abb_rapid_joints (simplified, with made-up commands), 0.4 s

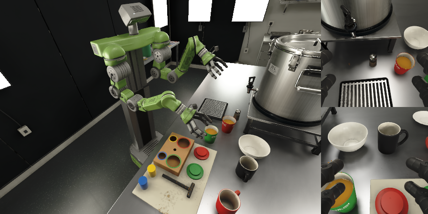R joints -8 -22 80 63 27 -73 104, 666 -88 174, 83 22 -51, 25 -97 0, 81, tips 18 -48 147, 18 49 147, -18 51 147, -18 -51 147. L joints 8 -21 96 81 48 -132 139, 543 262 338, 78 11 -61, 14 -99 1, 110, tips 18 63 147, 18 -63 147, -18 -63 147, -18 63 147. Torso joints 705. Base. Camera 913 -609 751, -60 53 -60, 70 71 -8
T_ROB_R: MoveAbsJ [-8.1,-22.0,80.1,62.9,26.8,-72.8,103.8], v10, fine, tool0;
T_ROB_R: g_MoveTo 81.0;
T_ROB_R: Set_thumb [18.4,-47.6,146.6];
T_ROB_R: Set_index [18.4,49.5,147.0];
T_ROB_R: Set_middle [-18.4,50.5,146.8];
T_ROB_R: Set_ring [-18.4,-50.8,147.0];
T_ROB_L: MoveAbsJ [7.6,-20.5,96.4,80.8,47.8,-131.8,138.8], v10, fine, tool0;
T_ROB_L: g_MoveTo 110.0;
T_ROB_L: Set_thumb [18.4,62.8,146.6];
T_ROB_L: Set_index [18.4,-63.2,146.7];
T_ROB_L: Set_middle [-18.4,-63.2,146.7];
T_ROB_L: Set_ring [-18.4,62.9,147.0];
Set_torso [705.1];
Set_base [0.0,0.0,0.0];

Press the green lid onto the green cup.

T_ROB_R: MoveAbsJ [3.5,-17.6,75.9,57.4,36.5,-72.3,92.2], v300, fine, tool0;
T_ROB_R: g_MoveTo 65.2;
T_ROB_R: Set_thumb [18.4,-40.5,146.6];
T_ROB_R: Set_index [18.4,39.5,146.8];
T_ROB_R: Set_middle [-18.4,39.1,146.8];
T_ROB_R: Set_ring [-18.4,-39.5,147.0];
T_ROB_L: g_MoveTo 110.4;
T_ROB_L: Set_thumb [18.4,63.0,146.5];
T_ROB_L: Set_index [18.4,-63.5,146.3];
T_ROB_L: Set_middle [-18.4,-63.5,146.3];
T_ROB_L: Set_ring [-18.4,63.3,147.0];
